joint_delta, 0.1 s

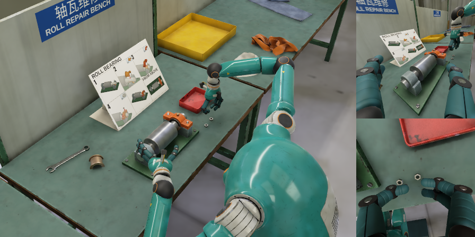R joints -41 104 59 108 -79 79 -47, 386 -478 60, 1 -1 -100, -38 -92 0, 22, tips 0 -21 129, 12 18 131, -12 18 131. L joints 56 50 -29 138 37 -37 104, 458 -25 195, 50 -87 -7, -85 -47 -23, 126, tips 0 75 145, 12 -74 147, -12 -74 147. Torso joints 392. Base. Camera -19 957 1258, 28 -71 -65, -92 -39 2

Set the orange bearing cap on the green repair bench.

R552520548480534597592501t500501500i500501500m500501500 L500500500499500500500500 B500500500
